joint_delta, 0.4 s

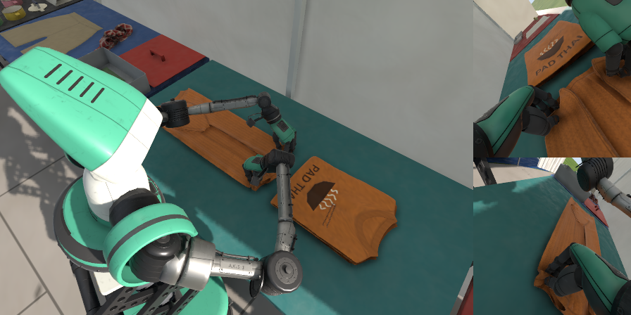R joints 71 39 -64 100 95 -75 -51, 460 -39 18, 0 -1 -100, -23 97 -1, 1, tips 14 33 124, 21 50 125, 3 50 125, -13 49 122, -28 49 109. L joints 78 16 -58 58 82 -69 -46, 639 11 17, 1 0 -100, -25 97 0, 1, tips 17 -42 123, 28 -57 124, 3 -58 125, -12 -55 122, -27 -55 109. Torso joints 179. Base. Camera 102 -537 902, 32 55 -77, 83 -56 -5

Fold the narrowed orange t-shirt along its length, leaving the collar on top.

R513490506508505489524499t507545475i497474486m502486493r500498499l500500500 L511512507509508473501499t504463477i492518491m501514494r500502500l500500500 B500500500
